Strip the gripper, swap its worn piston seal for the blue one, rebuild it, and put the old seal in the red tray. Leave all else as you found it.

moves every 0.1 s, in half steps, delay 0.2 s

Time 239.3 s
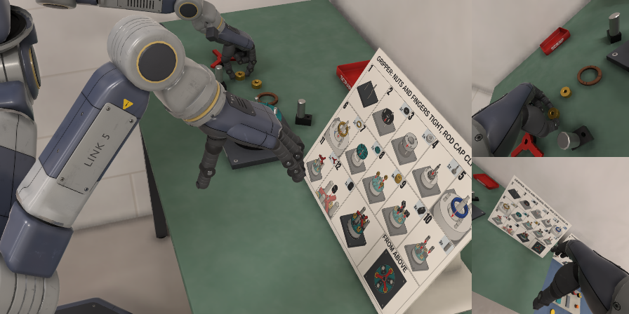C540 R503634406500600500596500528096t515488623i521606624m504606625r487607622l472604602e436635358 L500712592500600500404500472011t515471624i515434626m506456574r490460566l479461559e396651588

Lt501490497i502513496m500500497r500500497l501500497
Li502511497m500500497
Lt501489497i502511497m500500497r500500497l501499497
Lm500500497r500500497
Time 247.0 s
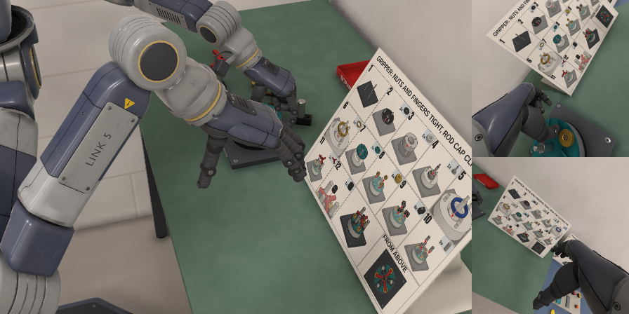C540 R503635407500600500596500528096t515488623i521606624m504606625r487607622l472604602e436635358 L519695517503600499403503523027t511482624i515424625m506456574r490459566l479461560e433643577

L446502510t502503500
L461502535
L483500542
L503496539
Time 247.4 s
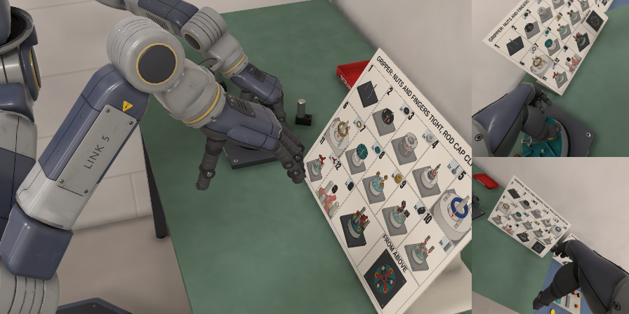C540 R503635406500600500596500528096t515488623i521606624m504606625r487607622l472604602e436635358 L512695511503600499403504523026t515481624i515424625m506456574r490459566l479461560e432645577

L517496530t495501500
L528496518t494497500
L534496506
L539498491t497490500
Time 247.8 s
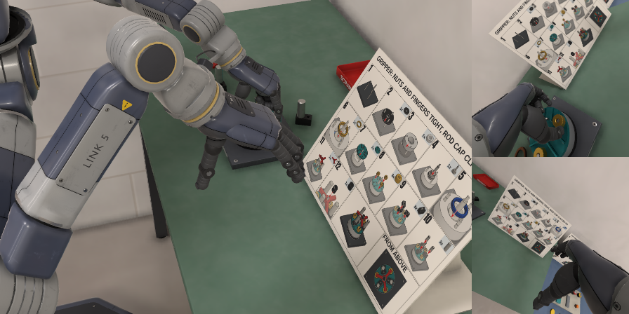C540 R503634406500600500596500528096t515488623i521606624m504606625r487607622l472604602e436635358 L512695518503600499403503523035t517490624i515424625m506456574r490459566l479461560e427645580

L539498475t501488500e539488475
L516498453t504489500e534494475
L484498446t503496500e518506480
L457500473t502502500e487514500
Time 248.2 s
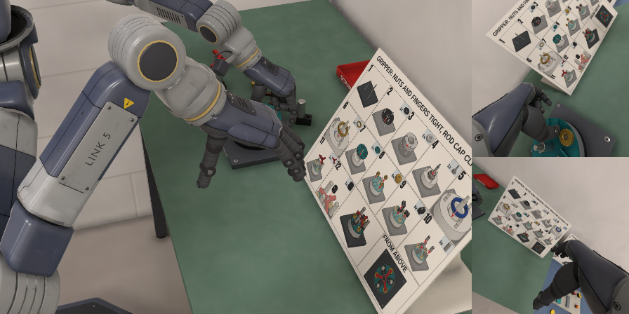C540 R503634407500600500596500528096t515488623i521606624m504606625r487607622l472604602e436635358 L519695517503600499403503524028t511483624i515424625m506456574r490459566l479461560e433643577

L446502510e464514519
L461502535e460508527
L483502542t501502500e472500523
L503498539e487492516
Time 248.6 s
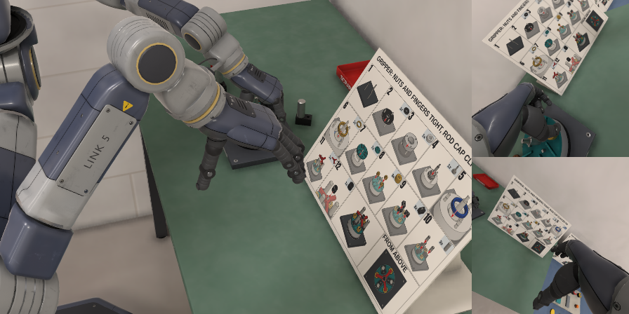C540 R503635406500600500596500528096t515488623i521606624m504606625r487607622l472604602e436634358 L512695511503600499403503523026t514481624i515424625m506456574r490459566l479461560e432645577

L518494532t496501500e502486509
L528494518t494498500
L534496506t494493499
L539496491t497490499
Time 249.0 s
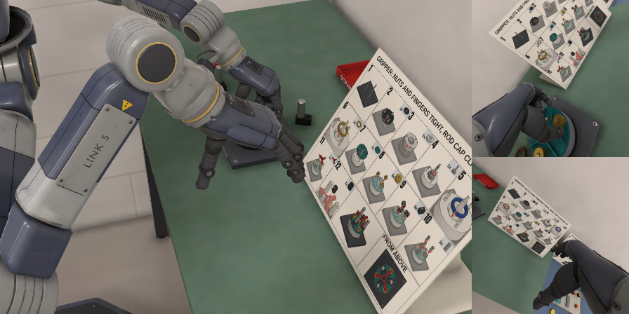C540 R503634406500600500596500528096t515488623i521606624m504606625r487607622l472604602e436635358 L511695518503600499403503523034t519489625i515424625m506456574r490459566l479461560e428644580

L538496474t501488499
L514498455t503492500
L485498447t503499500
L457502473t502502501e490510500
